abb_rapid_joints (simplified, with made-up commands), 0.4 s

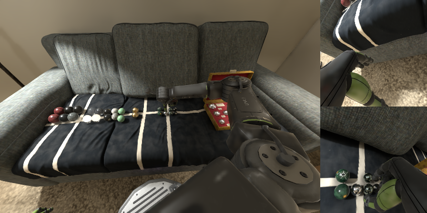R joints 81 54 -99 103 -133 90 -67, 502 -338 62, -1 0 -100, 53 -85 0, 24, tips 15 20 124, 15 74 126, 7 43 74, -10 41 66, -22 39 59. L joints -43 29 23 135 33 -59 7, 264 350 -26, 0 0 -100, -100 0 0, 96, tips 15 12 123, 21 -106 124, 4 -106 125, -13 -107 122, -28 -104 102. Torso joints 81. Base. Head -30 45. Camera 90 -41 580, 61 -35 -71, -50 -87 0
T_ROB_R: MoveAbsJ [81.0,53.7,-98.6,102.8,-133.4,89.8,-67.1], v10, fine, tool0;
T_ROB_R: g_MoveTo 23.5;
T_ROB_R: Set_thumb [14.6,20.1,124.1];
T_ROB_R: Set_index [14.9,74.1,125.7];
T_ROB_R: Set_middle [6.5,43.2,74.0];
T_ROB_R: Set_ring [-10.0,40.7,65.5];
T_ROB_R: Set_little [-21.5,39.2,59.3];
T_ROB_L: MoveAbsJ [-43.0,29.5,23.2,134.6,32.9,-59.1,6.8], v10, fine, tool0;
T_ROB_L: g_MoveTo 96.0;
T_ROB_L: Set_thumb [15.0,12.0,123.1];
T_ROB_L: Set_index [21.1,-105.7,124.2];
T_ROB_L: Set_middle [4.0,-106.2,125.3];
T_ROB_L: Set_ring [-12.6,-106.9,121.5];
T_ROB_L: Set_little [-28.2,-104.4,102.2];
Set_torso [81.1];
Set_base [0.0,0.0,0.0];
Set_head [-30.0,45.0];

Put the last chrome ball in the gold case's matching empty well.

T_ROB_R: MoveAbsJ [80.6,51.1,-98.4,100.6,-133.4,89.8,-66.8], v40, fine, tool0;
T_ROB_R: g_MoveTo 24.3;
T_ROB_R: Set_thumb [14.7,19.9,124.1];
T_ROB_R: Set_middle [6.5,43.2,73.5];
T_ROB_R: Set_ring [-10.0,40.8,65.7];
T_ROB_R: Set_little [-20.8,38.8,59.4];
Set_base [0.1,0.2,0.0];
